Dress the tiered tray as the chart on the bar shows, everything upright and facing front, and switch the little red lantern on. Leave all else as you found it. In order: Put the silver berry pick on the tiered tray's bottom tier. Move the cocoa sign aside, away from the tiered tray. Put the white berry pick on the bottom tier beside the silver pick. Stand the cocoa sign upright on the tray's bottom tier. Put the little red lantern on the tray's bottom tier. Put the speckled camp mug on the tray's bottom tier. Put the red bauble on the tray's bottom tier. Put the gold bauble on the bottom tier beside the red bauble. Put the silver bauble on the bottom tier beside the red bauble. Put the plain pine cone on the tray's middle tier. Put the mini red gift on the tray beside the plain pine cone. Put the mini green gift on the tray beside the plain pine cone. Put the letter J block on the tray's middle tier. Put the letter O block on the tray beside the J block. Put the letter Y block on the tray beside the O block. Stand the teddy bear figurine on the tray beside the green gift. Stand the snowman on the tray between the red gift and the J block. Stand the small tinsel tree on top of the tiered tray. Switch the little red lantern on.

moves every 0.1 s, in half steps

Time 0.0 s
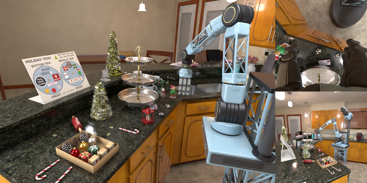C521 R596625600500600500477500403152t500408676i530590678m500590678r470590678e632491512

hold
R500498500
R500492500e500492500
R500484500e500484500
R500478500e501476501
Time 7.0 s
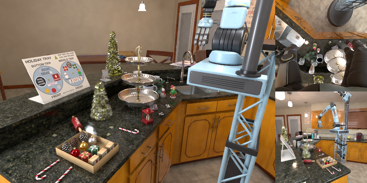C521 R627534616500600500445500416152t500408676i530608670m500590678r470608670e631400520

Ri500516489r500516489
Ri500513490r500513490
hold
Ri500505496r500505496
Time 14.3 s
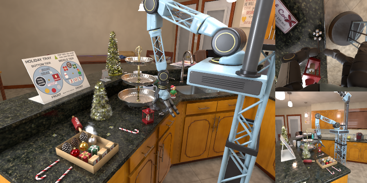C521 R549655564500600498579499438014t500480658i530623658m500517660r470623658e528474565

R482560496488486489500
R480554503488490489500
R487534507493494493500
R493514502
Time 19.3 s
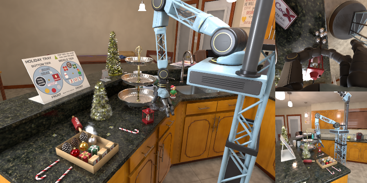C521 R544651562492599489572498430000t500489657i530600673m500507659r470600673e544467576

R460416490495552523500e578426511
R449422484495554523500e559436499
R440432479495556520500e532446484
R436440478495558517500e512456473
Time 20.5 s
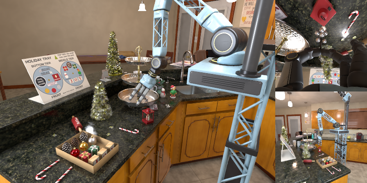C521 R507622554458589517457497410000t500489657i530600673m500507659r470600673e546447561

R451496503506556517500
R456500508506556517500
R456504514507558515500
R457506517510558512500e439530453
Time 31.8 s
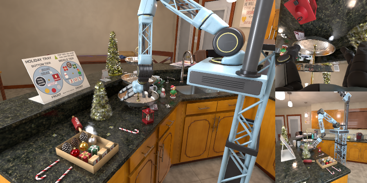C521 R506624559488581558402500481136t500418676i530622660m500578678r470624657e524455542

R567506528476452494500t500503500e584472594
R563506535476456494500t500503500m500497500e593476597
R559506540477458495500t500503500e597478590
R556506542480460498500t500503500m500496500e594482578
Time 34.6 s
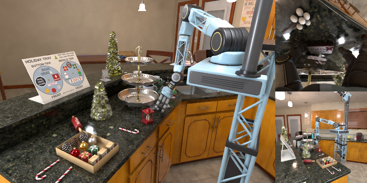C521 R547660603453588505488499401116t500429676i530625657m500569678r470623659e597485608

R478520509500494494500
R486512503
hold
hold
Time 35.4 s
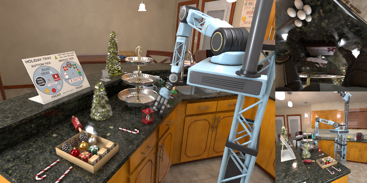C521 R545663603455589504489499401116t500429676i530625657m500569678r470623659e593487608

R500504500
R500504500
R500506500
R500506500
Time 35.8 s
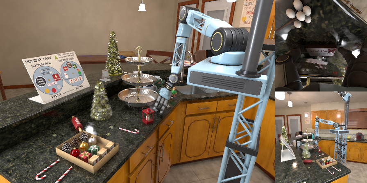C521 R545664603455589504489499401116t500429676i530625657m500569678r470623659e593488608

R500500500
hold
hold
hold
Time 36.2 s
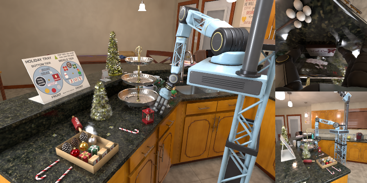C521 R545664603455589504489499401116t500429676i530625657m500569678r470623659e593488608

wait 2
Rt500500499
R500498500
Rt500502499m500498500r500502498
Rt500505500m500494500
Rt500508500m500491500
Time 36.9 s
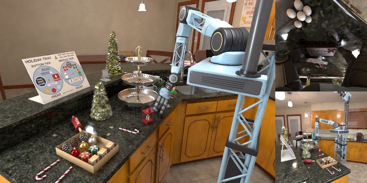C521 R545664603455589504489499401113t500431675i530625657m500567678r470622659e593488608

Rt500510500m500489500
Rt500509500m500489500
Rt500507500m500494500
Rt500497501i500499501
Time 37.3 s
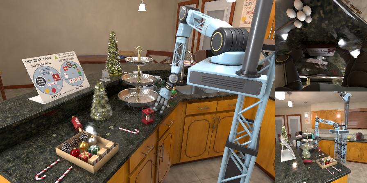C521 R545664603455589504489499401097t500438675i530625657m500558678r470622659e593488608

Rt500501501i500495504m500488500r500499500
Rt500507501i500493506m500481499r500495504
Rt500511501i500493506r500492506
Rt500516500i500492506m500480499r500494505
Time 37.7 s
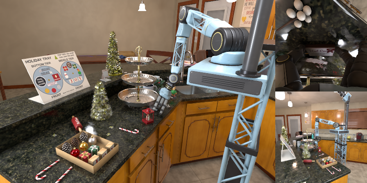C521 R545664603455589504489499401095t500436676i530619662m500554678r470614666e593488608

Rt500516500i500492506r500496503
R501500499i500492506r500498501
R506494497499500499500i500492505
R513488495497500497500t500514500i500492505m500479498
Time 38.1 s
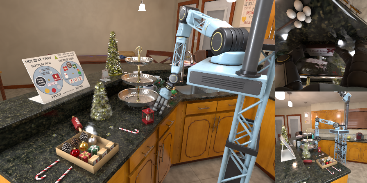C521 R545663603455589504489499401095t500437676i530610669m500555678r470608670e593487608

R520486491497500494500i500493504r500496503
R524486490496500493500i500493504r500494503
R524486490493500493500r500496502
R524488492494500494500i500495502r500501499
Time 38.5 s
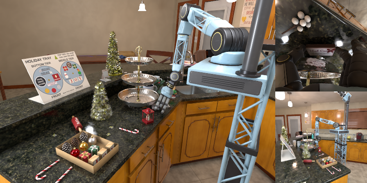C521 R550660601459591501489496401095t500437676i530601674m500555678r470601674e596483607

R518494495
R507498498499500499500i500497501
Ri500496501
hold
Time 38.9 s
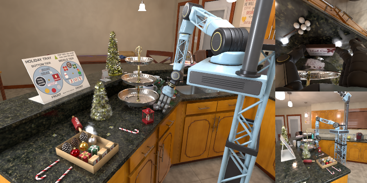C521 R552660601460592500489495401094t500437676i530596675m500555678r470603674e598482607

R503498500
R514492497499502499500
R527484492497502497500
R535476484500502497500
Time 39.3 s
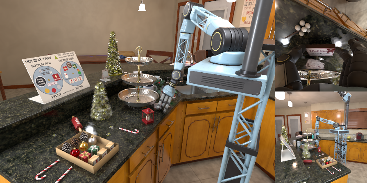C521 R554659600461592499488494401095t500437676i530594676m500555678r470603674e600480607

R535474469501502499500
R523480444504502501500e461478485
R508490428504500504500e447494489
R489502418504498510500e439518494
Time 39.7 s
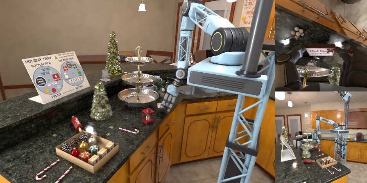C521 R560654590460592502487496401095t500437676i530594676m500555678r470603674e594476604

R473512419505496513500e443540501
R464528430503496511500
R463538449500498508500
R467538468
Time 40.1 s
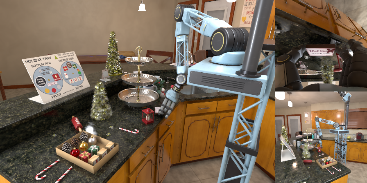C521 R553659576454589503489498401095t500437676i530594676m500555678r470603673e583486605

R476530485500500503500
R487518493
hold
hold
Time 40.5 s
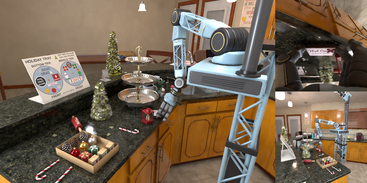C521 R550663574453588503489498401095t500437676i530594676m500555678r470603673e579492605

hold
hold
R499502499
hold
R500500500
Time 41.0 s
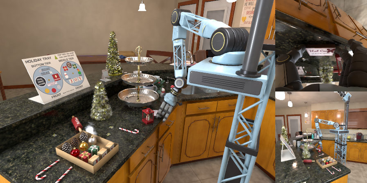C521 R550663574453588503489498401095t500437676i530594676m500555678r470603673e579492605

hold
hold
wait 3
Rt500511500m500482499
Rt500505500m500493500r500502499
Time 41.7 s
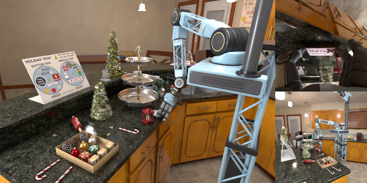C521 R550663574453588503489498401095t500437676i530594676m500555678r470603673e579492605

Rt500499500m500501500r500501500
hold
Rt500499500
Rt500499500m500500501r500499501
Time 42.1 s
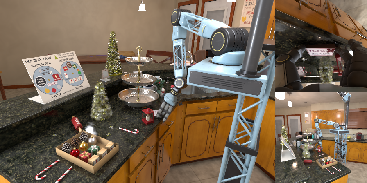C521 R550663574453588503490498401098t500436676i530594676m500557678r470603673e579492605

Rt500496500i500504498m500502500r500502499
Rt500492501i500510495m500507500r500507496
Rt500488500i500515492m500510499r500513491
Rt500487500i500520488r500510493
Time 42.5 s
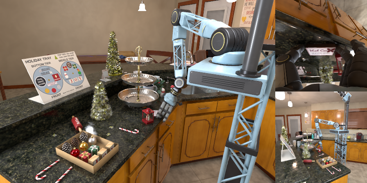C521 R550663574453588503490498401111t500429677i530603672m500563678r470609670e579492605

Rt500491499r500513490
Rt500498499i500511493r500510492
Rt500503499i500508494r500507494
Rt500505500i500507495r500505495
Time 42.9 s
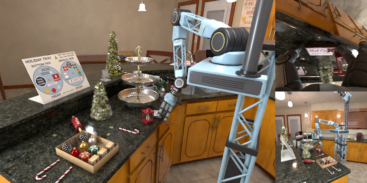C521 R550663574453588503490498401121t500423676i530620661m500568678r470621660e579492605

Rt500504500
Rt500503500r500505496
R501496499t500503500r500503497
R503490500t500503500
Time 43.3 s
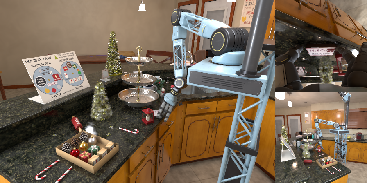C521 R550663574453588503490498401117t500427676i530624657m500568678r470621660e579491605

R507484501t500503500r500505496
R509478503r500503497
R511472503
R513468504r500505496
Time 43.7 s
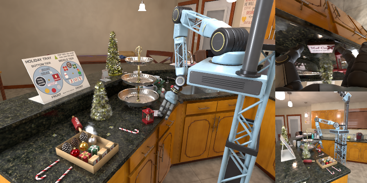C521 R552659575453588503489498401115t500429676i530624657m500568678r470620661e581487604

R510478504r500503497
hold
Rr500505496
R500500500r500503497
